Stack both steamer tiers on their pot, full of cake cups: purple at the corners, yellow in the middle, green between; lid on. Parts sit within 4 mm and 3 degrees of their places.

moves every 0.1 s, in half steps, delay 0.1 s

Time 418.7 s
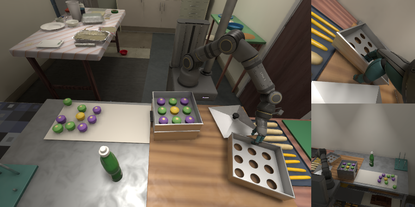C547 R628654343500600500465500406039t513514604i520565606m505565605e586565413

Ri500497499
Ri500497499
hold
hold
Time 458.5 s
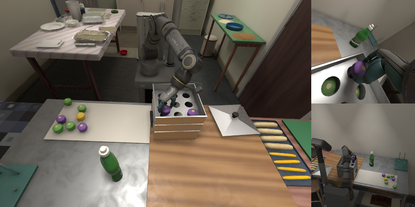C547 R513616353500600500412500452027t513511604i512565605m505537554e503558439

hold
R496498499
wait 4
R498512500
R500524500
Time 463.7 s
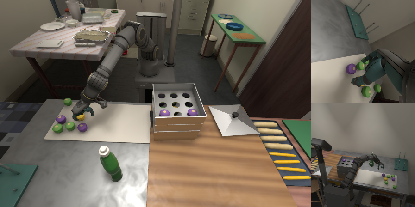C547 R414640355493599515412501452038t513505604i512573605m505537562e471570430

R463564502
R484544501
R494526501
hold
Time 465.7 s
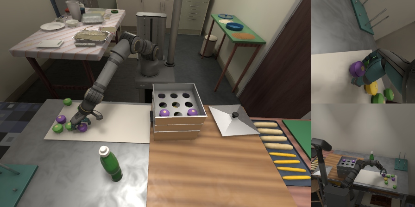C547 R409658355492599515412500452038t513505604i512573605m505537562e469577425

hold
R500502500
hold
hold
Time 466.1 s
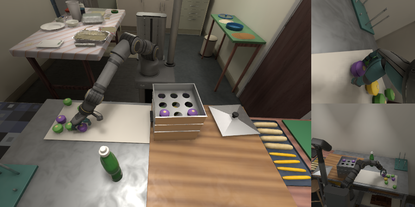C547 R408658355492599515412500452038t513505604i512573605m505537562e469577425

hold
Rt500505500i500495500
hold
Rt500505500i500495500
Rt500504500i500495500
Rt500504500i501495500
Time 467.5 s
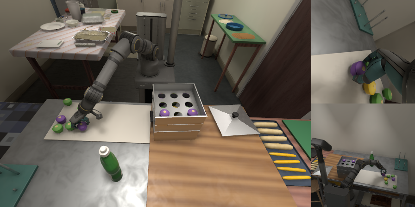C547 R409653356492598515413500451027t513511604i513565605m505537558e469575427

R539388509500492500500
R562382515500490500500
R584386518502488500500m500500498
R600396523502486500500
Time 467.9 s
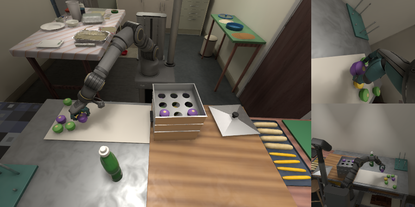C547 R417634357490599514415500447027t513511604i513565605m505537556e475564435

R611410525502486500500
R619420528500486498500
R625430529500486498500
R631440530500486498500
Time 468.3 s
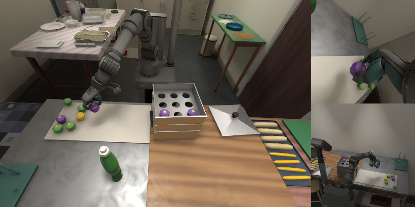C547 R436620362489599513420500440027t513511604i513565605m505537555e483554446

R635446531502484500500
R637454531502484500500
R637458531502484500500
R637462531500484498500
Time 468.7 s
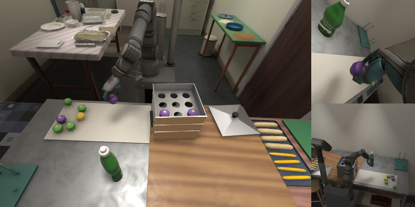C547 R458612367488598513426499433027t513511604i513565605m505537555e490549457

R639466532500484498500
R641468532500482498500
R641472532502482498500
R641474532502484500500
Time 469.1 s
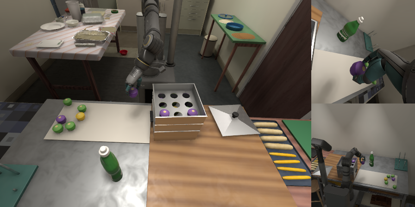C547 R482606373487599511433500426027t513511604i513565605m505537555e493547465

R639476532502484500500
R641480532500484500500
R641482532500484498500
R641486532500486498500
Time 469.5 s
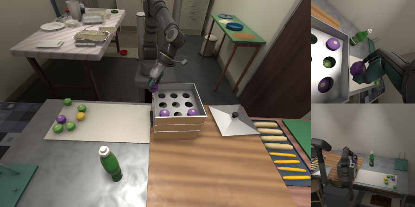C547 R505603378486598510440499420027t513511604i513565605m505537555e496547468

R641492532500486498500
R641502532500486498500
R639516532500488500500
R625534529500488500500
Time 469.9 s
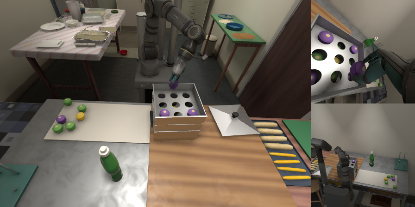C547 R529603384485599509447500415027t513511604i513565605m505537555e499547464

R602556523502490500500
R568564516
R537562508500496498500
R514546502e501506482
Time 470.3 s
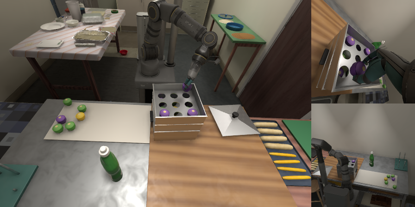C547 R543612387484598509451500413027t513511604i513565605m505537555e503549458

R504526501500498498500
hold
R498504500
hold
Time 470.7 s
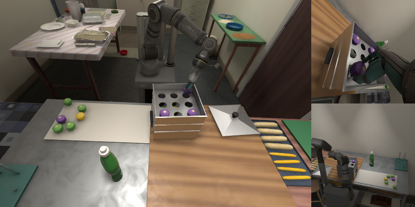C547 R543616387485598509451500413027t513511604i513565605m505537555e503550457

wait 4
R496498497
hold
hold
hold
R496512499
R496522497
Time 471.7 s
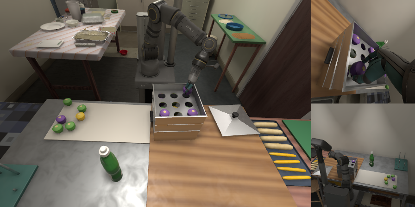C547 R543616387485598509451500413027t513511604i513565605m505537555e503550457

R496532497
R496532497
R498530500
R498524500
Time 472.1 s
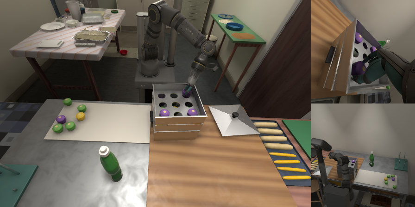C547 R543620387485598509451500413027t513511604i513565605m505537555e503550455

R498516500
hold
hold
hold
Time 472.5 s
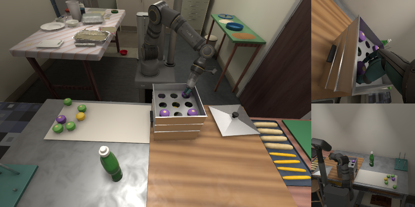C547 R543623387485598509451500413028t513511604i513566605m505537555e503551455

Rt500505500i500495500
Rt500502500i500498500
Rt500499500i500501500
Rt500499500i500501500
Rt500498500i500502500
Rt500497500i500502500
Rt500495500i500506500m500500501
Ri500506500m500500504
Rm500500505
Rm500500505
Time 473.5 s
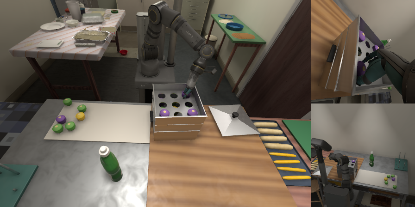C547 R543623387485598509451500413036t513506604i512572605m505536557e503551455

R498496498m500500504
R498480498
R496460497
R490432496
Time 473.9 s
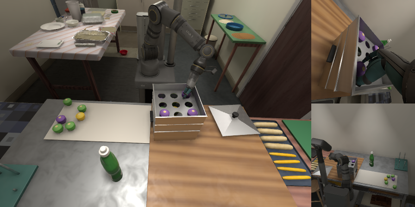C547 R543622387485598509451500413037t513505604i512573605m505536562e503550455

R478412496
R442418492500502500500
R405438488
R374464487500504500500
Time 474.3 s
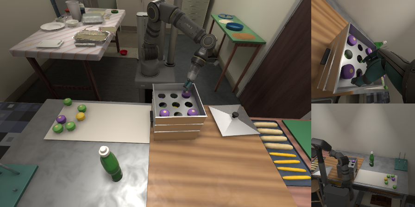C547 R538609386485599509451500413038t513505604i512573605m505536562e500548462

R359484484500504500500
R354498485500504500500
R355506483500504500500
R355512483500506502500
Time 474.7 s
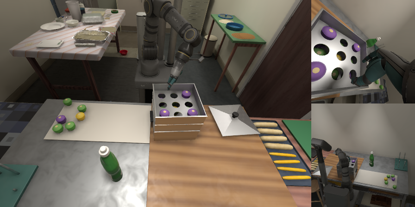C547 R515606383486599509449500414038t513505604i512573605m505536562e496546472

R355516483
R354520485500506502500
R356520486500506500500
R356522486500506500500
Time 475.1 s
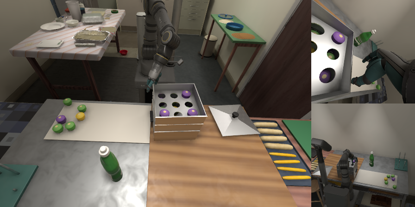C547 R492609381485598509447500415038t513505604i512573605m505536562e494546475

R357522484500506500500
R357524484500506500500
R357524484500506500500
R357524484500506502500
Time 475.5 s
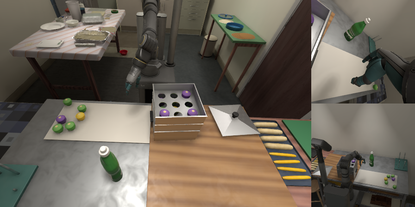C547 R468613378486599510444501417038t513505604i512573605m505536562e492546471

R356524486500506502500
R356526486
R357528484498506502500
R357530484498506502500
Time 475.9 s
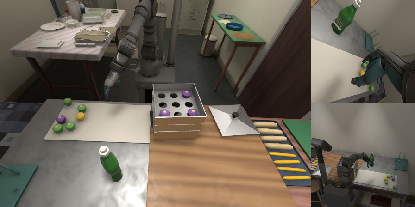C547 R445617375486598511441501419038t513505604i512573605m505536562e488548463

R359532484
R359534484500506500500
R360536486
R361540484500506500500
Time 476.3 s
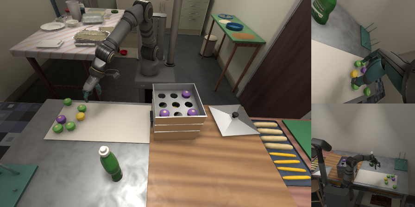C547 R422622373487598511439501421038t513505604i512573605m505536562e479552452

R363544485
R365548485498506502500
R367554485
R372564486498504502500
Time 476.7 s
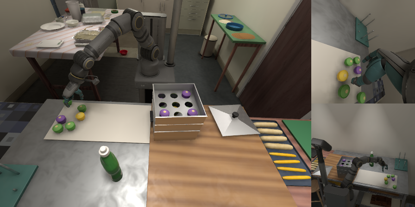C547 R399630370487598512436501423038t513505604i512573605m505536562e466561443

R380572488500504502500
R398580489
R422582491
R452572494498502500500
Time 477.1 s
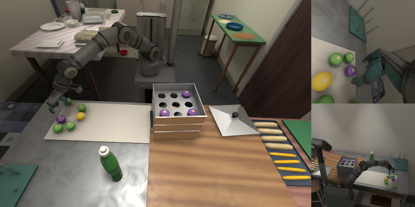C547 R380641368487598512435501424038t513505604i512573605m505536562e454576437

R476556496
R492534497
R498518498
hold
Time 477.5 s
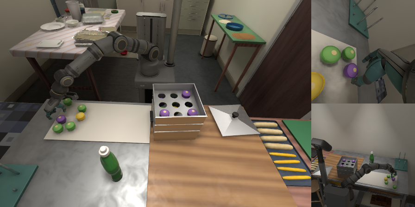C547 R375650368487599511434500425038t513505604i512573605m505536562e451581435

hold
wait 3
R502500500
R504500501
hold
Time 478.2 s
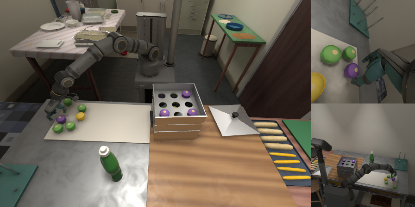C547 R375651368487599511434500425038t513505604i512573605m505536562e451581435

hold
hold
R500512500
R502526500
R502536500
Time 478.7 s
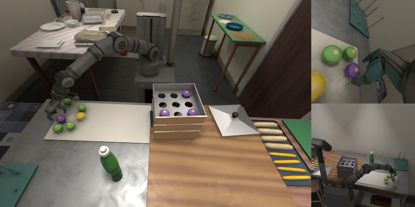C547 R375652368487599511434500425038t513505604i512573605m505536562e451581435

R502538500
R500528500
R500518500
R500510500
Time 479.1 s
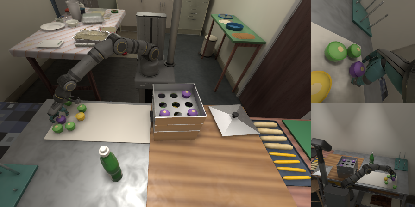C547 R376658368487599511434500425038t513505604i512573605m505536562e450583434

hold
hold
hold
Rt500503500i500498500
Rt500505500i500496500
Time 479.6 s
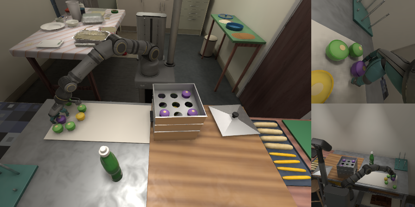C547 R376659368487599511434500425036t513506604i512572605m505536562e450584434

Rt500505500i500495500
Rt500505500i500496500
Rt500504500i500495500
Rt500504500i500495500
Rt499499500i500499500
Rt500503500i501497500
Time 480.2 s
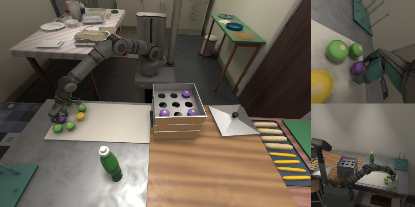C547 R376659368487599511434500425028t513511604i512566606m505536562e450584434

R500496500t500507499i501494499m500500497
R500486500
R502470500t500508499i500493499
R508446501500502500500m500500497
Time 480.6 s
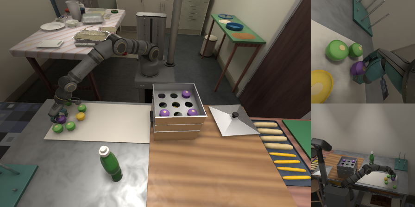C547 R375657368487599511434500425027t513512604i513566605m505537559e450583434

R516426501500504500500t501507500
R540408505500506500500m500500497
R566402507500508500500
R594408510502510500500
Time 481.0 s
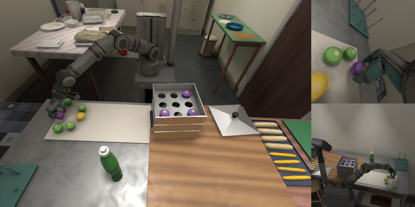C547 R379646368487599511433500426027t513512605i512566605m505537556e456574436

R611420513502512500500m500501498
R623434515502512500500
R629444516500512500500e591430540
R633452517500514500500
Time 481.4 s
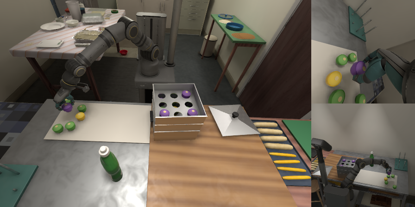C547 R397633370488598512428500430027t513512605i512566605m505537554e472560441

R633458517500514498500
R635460517502514498500
R635460517502514498500
R635460517502516500500
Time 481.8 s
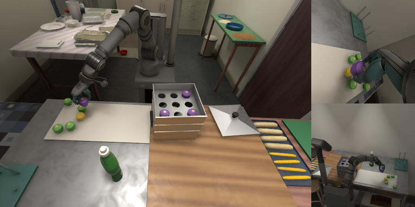C547 R419625373489599513423500436027t513512605i512566605m505538554e484552449

R635460517500516500500
R635460515500516500500
R633458515502514500500
R633458515502514500500
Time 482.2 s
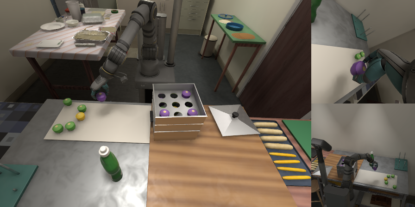C547 R442619376490599514418500443027t513512605i512566605m505538554e490548459

R633458515502516500500
R635458515502516498500
R635458515500514498500
R635458515500514500500
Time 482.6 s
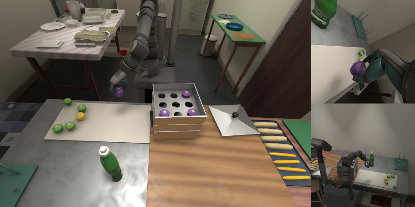C547 R464612379491599515413500450027t513512605i512566605m505538554e493547464

R635460515502514500500
R635462515502514500500
R637468515502512498500
R637484517500510498500
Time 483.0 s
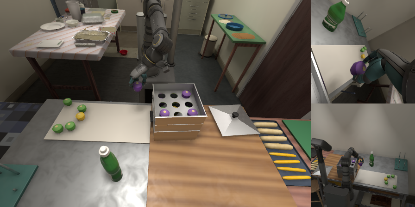C547 R486605382492598515410500457027t513512605i512566605m505538554e496547464

R631504516500510500500
R607534514500510500500
R578556509
R544562505502506498500
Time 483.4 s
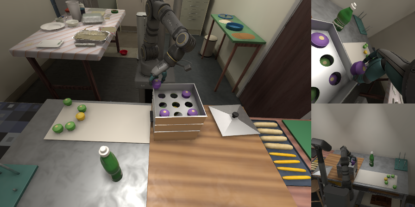C547 R507607385493599516407499463027t513512605i512566605m505538554e500549459

R520552501
R506534501t499507499
R500518498
hold
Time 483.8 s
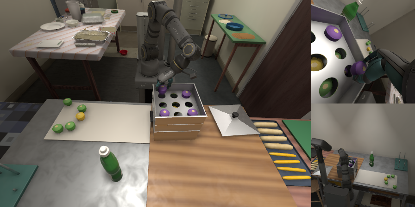C547 R511615385494598517407500465027t513512605i512566605m505538554e502550457

hold
hold
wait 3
R496500499
R494500499
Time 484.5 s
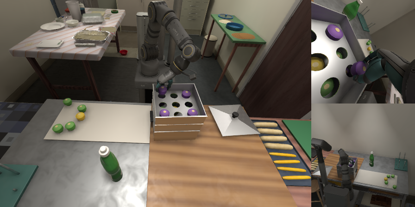C547 R511616385494598517407500464027t512512604i512566605m505538554e502550457

hold
R496498499
hold
hold
R500512498
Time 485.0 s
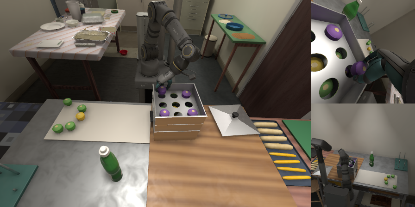C547 R510615385494598517407500464027t512512604i512566605m505538554e502550457

R502524498t501507499
R502532498
R500532498
R498528498
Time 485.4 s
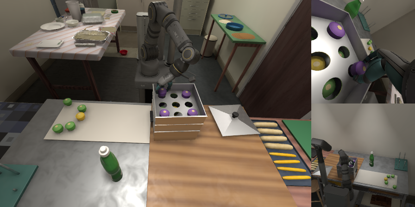C547 R511620385494598517407500464027t513512604i512566605m505538554e503550455

R498524500498500500500
R498516500
hold
hold
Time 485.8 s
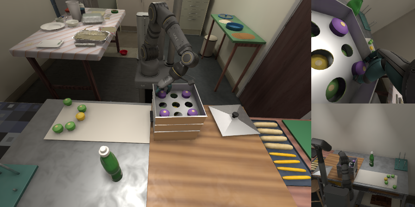C547 R511623385494599516407500465027t513512604i512566605m505538554e503550455

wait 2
Rt500504500i500496500
Rt500500501i500499500
Rt500499500i500501500
Rt500499500i500502500
Rt500498500i500502500
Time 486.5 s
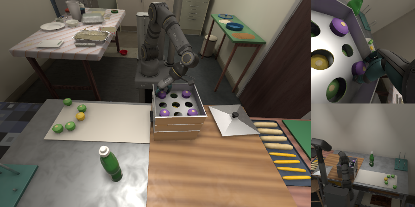C547 R511623385494599516407500464029t513511605i512567605m505538554e503550455

Rt500497500i500503500
Rt500495500i500505500m500499503
Rm500500505
Rm500500505
